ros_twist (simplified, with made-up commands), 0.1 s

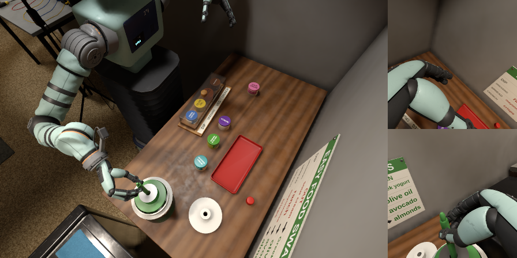R 451 -504 251, 72 42 -56, 50 -86 0, 6, tips 12 30 105, 18 49 106, 3 48 105. L 433 -31 452, 57 -64 -51, -57 -76 32, 81, tips 13 10 103, 18 -89 104, 3 -89 105. Camera 667 -538 778, -29 43 -86, 86 51 -4

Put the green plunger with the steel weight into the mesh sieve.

right_twist: {linear: {x: 0.004, y: -0.002, z: -0.091}, angular: {x: 0.00, y: 0.00, z: 0.00}}
right_gripper: {position: 0.000}
right_thumb: {thumb_x: 0.000, thumb_y: 0.000, thumb_z: 0.000}
right_index: {index_x: 0.000, index_y: 0.000, index_z: 0.000}
right_middle: {middle_x: 0.000, middle_y: 0.000, middle_z: 0.000}
left_twist: {linear: {x: 0.000, y: 0.000, z: 0.000}, angular: {x: 0.00, y: 0.00, z: 0.00}}
left_gripper: {position: 0.081}
left_thumb: {thumb_x: 0.000, thumb_y: 0.000, thumb_z: 0.000}
left_index: {index_x: 0.000, index_y: 0.000, index_z: 0.000}
left_middle: {middle_x: 0.000, middle_y: 0.000, middle_z: 0.000}
